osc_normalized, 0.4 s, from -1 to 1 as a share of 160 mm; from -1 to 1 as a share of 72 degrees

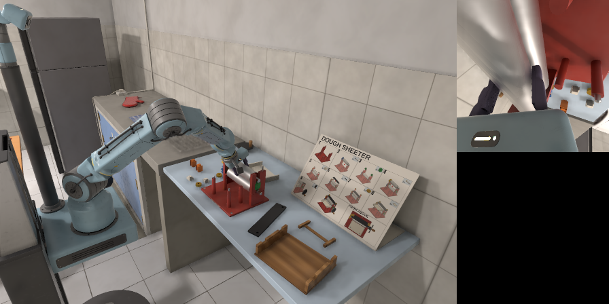R 635 -120 117, 41 0 -91, -91 1 -41, 49. Base. Camera -29 -1004 752, 51 74 -44, 82 -57 1

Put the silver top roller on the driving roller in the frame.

[0.002, 0.001, -0.009, 0.002, 0.003, 0.000, -0.64, 0.000, 0.000, 0.000]
